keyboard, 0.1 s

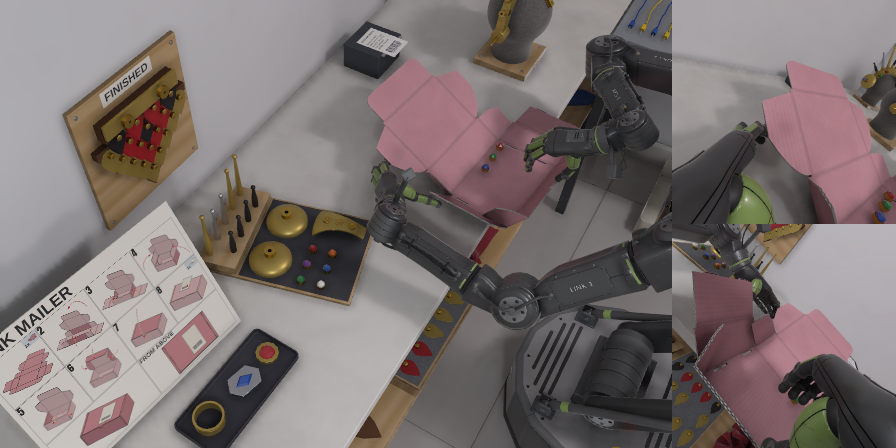R 457 1163 1099, -17 97 15, -92 -21 33, 52, tips 15 13 124, 21 81 126, 4 81 125, -12 81 122, -27 83 109. L 178 1211 1107, 70 49 52, 62 -6 -78, 96, tips 15 37 107, 21 -130 107, 4 -130 108, -12 -131 104, -31 -124 84. Base. Camera 1262, 0 77 63, 100 0 0

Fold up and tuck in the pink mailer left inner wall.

R> d2 f17 s1 e2 j1 x1
